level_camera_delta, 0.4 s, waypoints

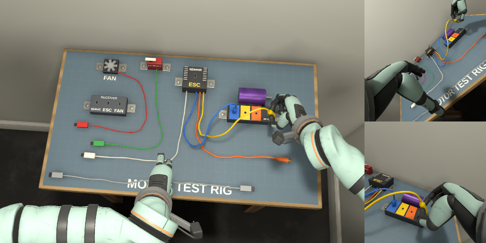R 205 890 312, -46 88 14, 23 -4 97, 3, tips 15 27 90, 16 47 92, 6 38 55. L -40 822 130, 0 100 0, -3 0 -100, 81, tips 13 10 103, 18 -89 104, 3 -90 105. Base. Camera 979, -1 95 31, 100 1 0

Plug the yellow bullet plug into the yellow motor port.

R478509515507503533497t501504498i501496498m500500499 L500500500 B500500500
